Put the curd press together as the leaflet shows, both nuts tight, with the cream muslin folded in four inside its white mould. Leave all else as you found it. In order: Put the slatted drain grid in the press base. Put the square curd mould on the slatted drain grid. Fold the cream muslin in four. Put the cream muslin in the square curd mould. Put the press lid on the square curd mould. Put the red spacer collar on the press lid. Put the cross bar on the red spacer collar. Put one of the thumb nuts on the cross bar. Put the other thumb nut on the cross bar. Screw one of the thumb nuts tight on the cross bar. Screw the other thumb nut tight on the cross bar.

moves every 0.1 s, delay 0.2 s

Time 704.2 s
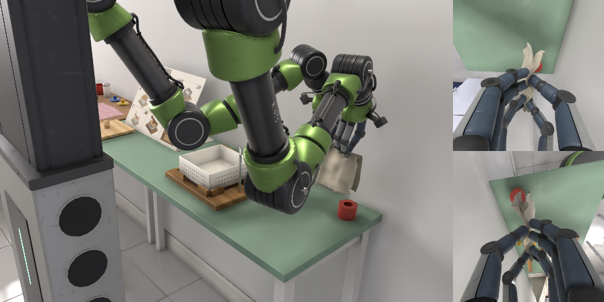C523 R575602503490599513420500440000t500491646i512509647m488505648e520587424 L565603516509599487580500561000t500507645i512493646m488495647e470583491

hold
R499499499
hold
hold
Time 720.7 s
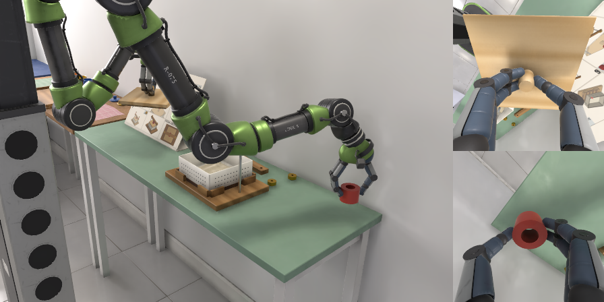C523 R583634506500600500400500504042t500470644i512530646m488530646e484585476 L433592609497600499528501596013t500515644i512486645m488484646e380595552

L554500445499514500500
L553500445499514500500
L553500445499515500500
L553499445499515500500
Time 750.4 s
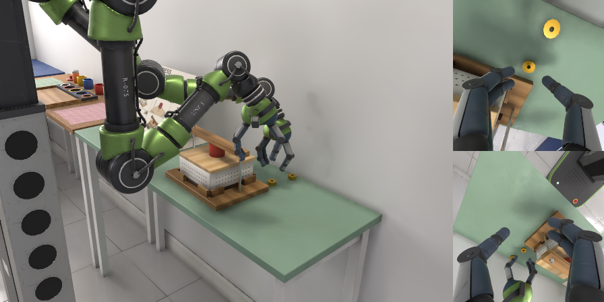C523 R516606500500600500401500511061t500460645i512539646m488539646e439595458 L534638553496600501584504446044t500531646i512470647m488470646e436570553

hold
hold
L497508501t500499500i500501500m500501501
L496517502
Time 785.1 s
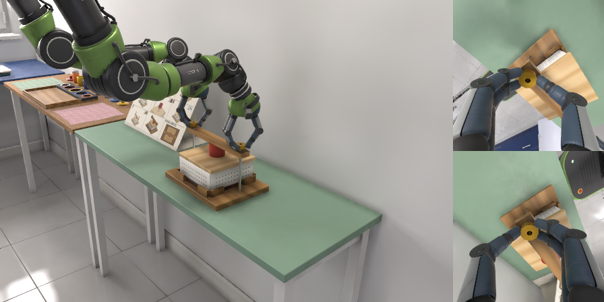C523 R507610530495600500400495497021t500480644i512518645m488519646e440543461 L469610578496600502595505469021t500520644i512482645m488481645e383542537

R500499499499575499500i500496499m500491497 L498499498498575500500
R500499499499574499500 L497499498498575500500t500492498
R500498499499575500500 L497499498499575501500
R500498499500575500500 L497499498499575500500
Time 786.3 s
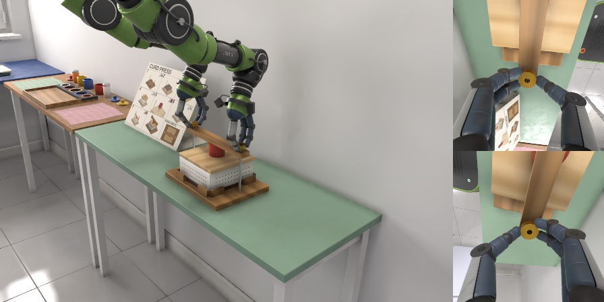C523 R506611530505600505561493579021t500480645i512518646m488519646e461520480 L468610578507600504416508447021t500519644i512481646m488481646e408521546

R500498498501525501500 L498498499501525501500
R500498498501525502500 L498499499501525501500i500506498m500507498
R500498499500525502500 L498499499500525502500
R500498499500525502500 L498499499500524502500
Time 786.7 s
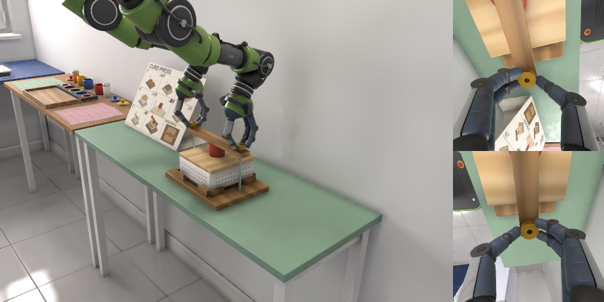C523 R506611530506600504580493559021t500481645i512518646m488519647e462520478 L468610578507600502404507473021t500519644i512481646m488481646e409521545

R500498499499525502500 L498498499500524502500
R500499498499525502500 L498499499500524502500
R498498498500498500500 L498498498500498500500
R498498498501490499500
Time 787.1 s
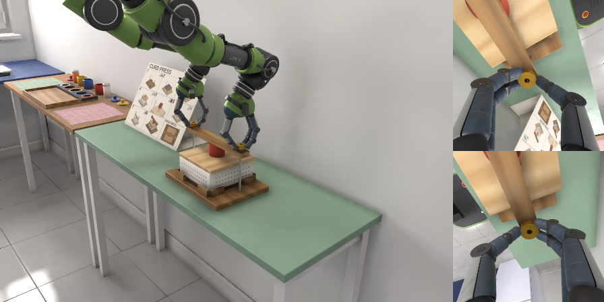C523 R506610530504600501594495532021t500480645i512517646m488519646e464519478 L468610578505600500400505503021t500519644i512482646m488481646e410521543

hold
hold
hold
R499498497501498500500t500506498m500493498 L498498498500497500500t500495499i500505499m500505499
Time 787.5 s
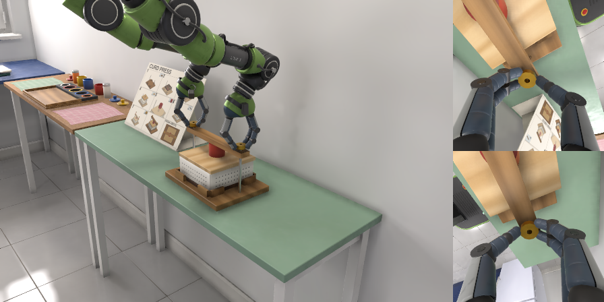C523 R506610530505600502592495540021t500480645i512518646m488519646e464520478 L468610578505600501400505495021t500519644i512482646m488481646e410520543

R499497497501495499500t500502499i500499499m500497499 L498497498500495500500t500498499i500502499m500502499
R499495497501490500500t500499500i500501500m500501500 L497495498500490500500t500501500i500499500m500499500
R499492497500485500500t500498500i500502500m500502500 L497492498500485500500t500502500i500498500m500498500
R499491497500477500500t500497500i500503500m500503500 L497491498500477500500t500503500i500497500m500497500
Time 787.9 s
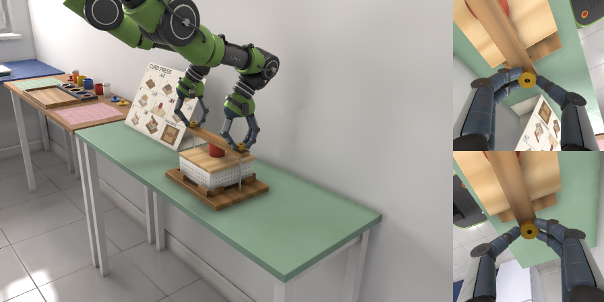C523 R506610530505600503590494544023t500479645i512519646m488519647e463521478 L468610578505600501401505490023t500520645i512481646m488479646e410520544

R499491497500468500500t500496500i500504500m500504500 L497491498500469500500t500504500i500496500m500496500
R498494498499455500500t500494500i500506500m500506500 L498494498499455500500t500505500i500494500m500495500
R498496498499442500500t500496500 L498496499499442500500t500505500
R498497498498434500500 L499498499498433500500
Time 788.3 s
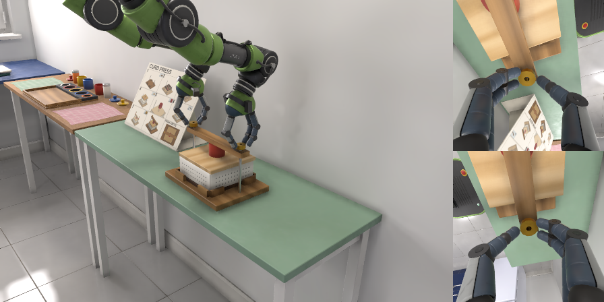C523 R507608529504600505572494570032t500475645i512523646m488523647e462520479 L468608578505600503408506460031t500524645i512477646m488475646e409520546

R498498498498429500500i500502500 L498498498498429501500
R498498498498428499500m500501500 L498498498498428500500
R498498497499428499500 L498498497498428500500t500501500
R499498497499428499500 L498498498499427500500t500501501
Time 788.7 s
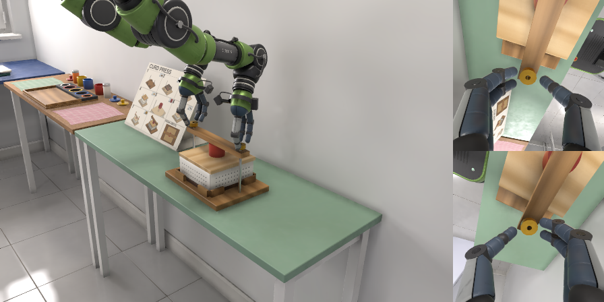C523 R507608530500600505506495600037t500472645i512527646m488527647e456524479 L468608578502600504460505408037t500528645i512474646m488473646e404524548

R499499498499428499500 L499498498499427500500i500499501
R500499498499427499500t500499501 L499499498499427499500
R500499499500427498500 L499499498499427499500
R500499499500427498500 L499499499500427499500
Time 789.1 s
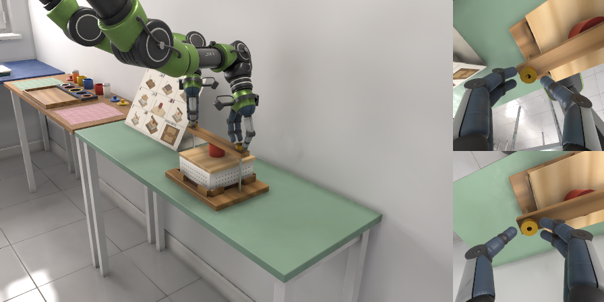C523 R507608530497600504441495580037t500472645i512527646m488527647e447535472 L468608578498600504528505404038t500529646i512473647m488473646e392535544

R500499499501427498500 L499499499500427499500
R499499499501428499500 L500499499500428499500
R500499499501430499500 L500499499500430498500
R500501500501441499500 L501501499501441498500
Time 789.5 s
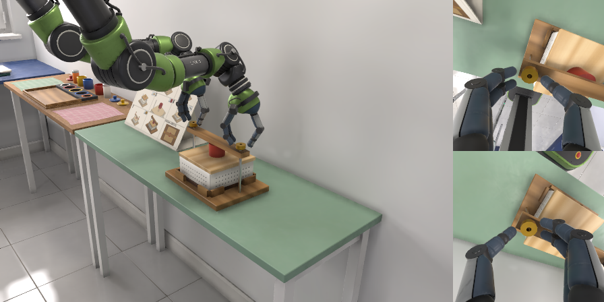C523 R507608530495600500400495503038t500471646i512527646m488527647e440543461 L468608578495600501593505463039t500529646i512473647m488473646e382543536

R501504500501455498500 L501504500501455499500
R500506500501471499500 L501506500501470499500
R500506500501482499500 L500506500501482499500
R499505500501490500500 L499505499501490500500
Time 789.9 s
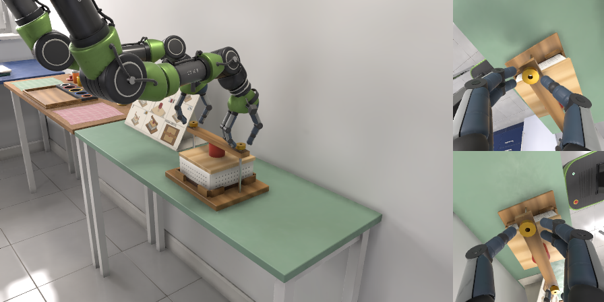C523 R507608530497600498412496452038t500471646i512527646m488527647e438546455 L468608578496600499599504515039t500529646i512473647m488473646e378546532

hold
hold
hold
hold
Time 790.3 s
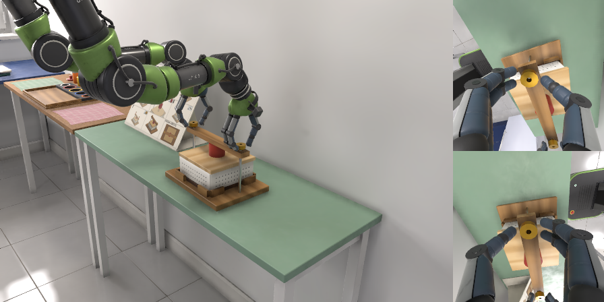C523 R507610530497600498419497442038t500471646i512527646m488527647e438546455 L469610578497600499596503527039t500529646i512473647m488473646e378546531

hold
R500499500500503500500t500509500i500492500m500491500 L499500500500503500500t500491500i500509500m500508501
R500500500500506500500t500513500i500489500m500488500 L500500500500506500500t500488500i500513500m500511501
R500499500500509500500i500489501m500489500 L500500500500509500500t500491500i500508500m500508500
R500500499500512500500t500503498i500499499m500499499 L500500500500512500500t500497499i500502499m500501499
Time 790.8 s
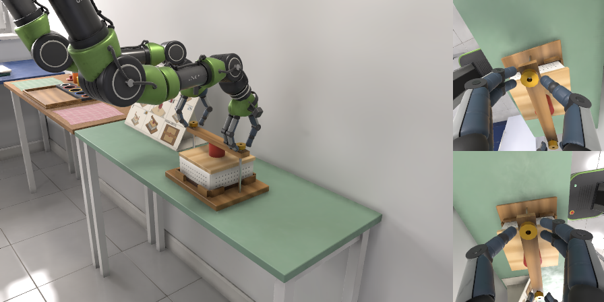C523 R507610530497600498418497443030t500476646i512523646m488523647e438546455 L468610578497600499597503526031t500524646i512477647m488476647e378546531

R499500499500520500500t500505497i500499499m500497498 L499500499500520500500t500495497i500502498m500501498
R499500499500530500500t500508496i500497498m500494497 L499500499500530500500t500492496i500505497m500504498
R499499500500545500500 L499499499500545500500t500493497i500504498m500503498
R499499499499558500500t500509497i500495498m500492497 L498499499500559500500m500503499
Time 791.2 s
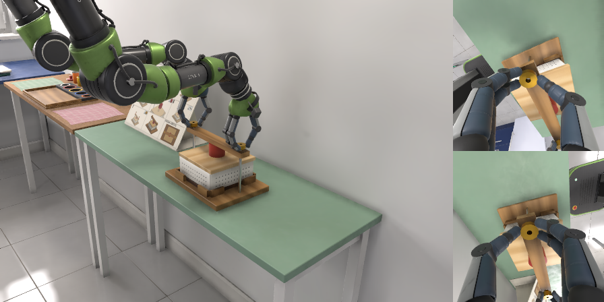C523 R507610530497600499410496456022t500480645i512518646m488520646e438545456 L469610578496600500599504510022t500521645i512482646m488481646e379545533

R499498499499568500500m500492498 L498498498499568500500
R499498499499573499500i500496499 L498498498499573500500t500491498i500505499m500505499
R499498499499575499500 L498499498499574500500
R499498499499575499500t500508498 L498499498499575499500m500504499
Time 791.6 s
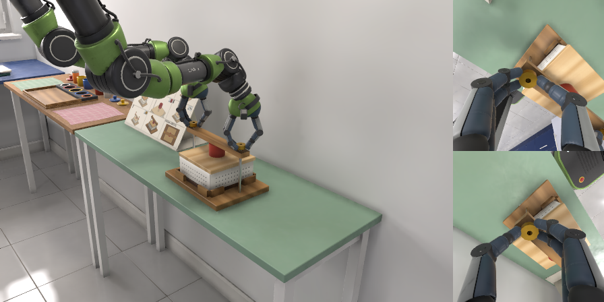C523 R507611530495600501401495516020t500481645i512517645m488520646e442541464 L469611578496600503587505451021t500520645i512482646m488482645e385541539

R499498499499575500500 L498499499498575500500i500506498
R500498499499575500500 L497499499499575500500
R500498499500575500500 L497498499499575500500
R500498499501574500500 L497498499501575500500
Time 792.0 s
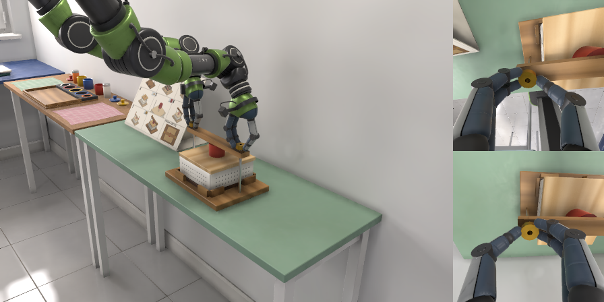C523 R507611530498600504453495588020t500481645i512517646m488520646e450531475 L469611578500600505514505401020t500520645i512482646m488482646e397531546

R499498499502574499500 L497498499502574500500
R499498498503575500500 L497499499503574499500
R499498498503575501500 L497499499503574500500
R500498498503573502500 L497498499503572501500
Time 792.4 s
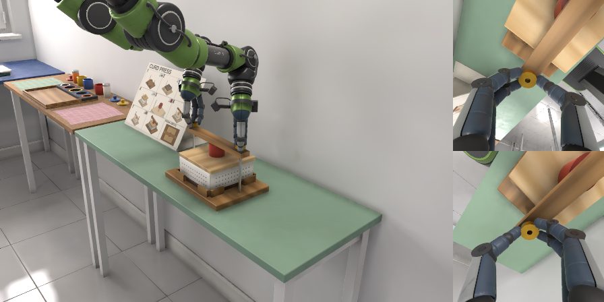C523 R506611530503600506522494597020t500481645i512517646m488519646e459521481 L468611578505600505446507416020t500519645i512482646m488482646e407521548

R500498498501560503500 L497498499502559502500
R500498498500545503500 L498498499501545503500
R500498498500533503500 L498498499500533503500
R500498498500528502500 L498498499500527503500t500497499i500506499m500504499
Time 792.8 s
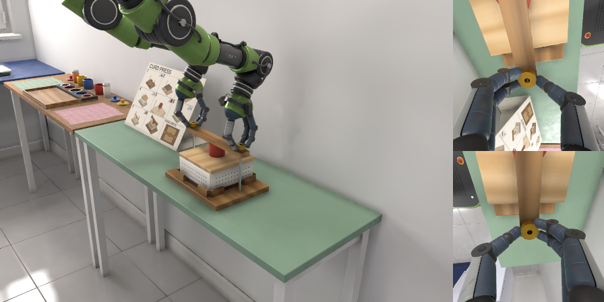C523 R506611530506600504585493553020t500481645i512517646m488520647e463520479 L468611578507600502402507480020t500518645i512481646m488481646e409521544

R500498498500526502500 L498498499500525502500
R500498498500526502500 L498498499500525502500
R498498498500498500500 L498498498500499500500i500505498
hold
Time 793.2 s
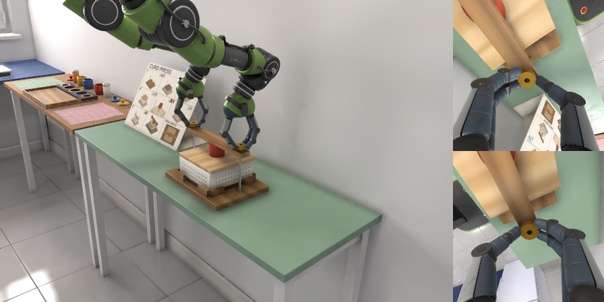C523 R506611530504600502596495529020t500481645i512517646m488519647e464521477 L468611578505600500400505506021t500519645i512481647m488481646e410521543

hold
Rt500507498i500495498m500491497
hold
Rt500506498m500493497 Lt500497499i500504499m500503499
